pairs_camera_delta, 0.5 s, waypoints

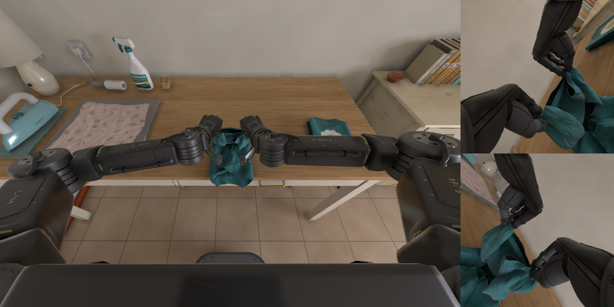R 56 -79 598, 0 7 100, -42 -90 7, 0, tips 11 33 104, 19 42 105, 3 42 106, -11 38 103, -23 40 92. L -48 -82 598, 1 7 100, -45 89 -6, 0, tips 13 -28 104, 18 -41 105, 3 -40 106, -10 -38 103, -24 -40 92. Base. Head 0 54. Camera 1402, 0 -58 -81

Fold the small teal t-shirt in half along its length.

R: position x=-1 y=+48 z=+2 rotation rx=+8.9 ry=-0.7 rz=-1.2 thumb thumb_x=+7 thumb_y=+34 thumb_z=-21 index index_x=-3 index_y=-20 index_z=-11 middle middle_x=+1 middle_y=-11 middle_z=-7 ring ring_x=+0 ring_y=+0 ring_z=+0 little little_x=+0 little_y=+0 little_z=+0 | L: position x=+0 y=+51 z=+1 rotation rx=+8.9 ry=-0.8 rz=-1.1 thumb thumb_x=+5 thumb_y=-36 thumb_z=-20 index index_x=-4 index_y=+21 index_z=-11 middle middle_x=+2 middle_y=+12 middle_z=-7 ring ring_x=+0 ring_y=+0 ring_z=+0 little little_x=+0 little_y=+0 little_z=+0 | base forward=+0 left=+0 turn_left=+0.0
